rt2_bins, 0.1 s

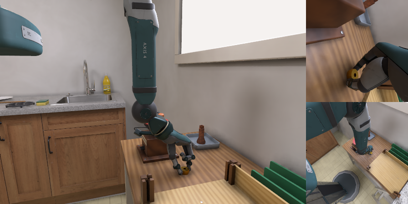R 554 -105 865, 8 -34 -94, 97 23 0, 12, tips 15 27 124, 15 63 125, 6 44 73. Base. Camera 271 -562 1189, 35 92 -19, 93 -36 -1

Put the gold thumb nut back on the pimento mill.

0 128 128 131 128 128 128 255 128 128 128 128 128 128 128 128 127 128 128 128
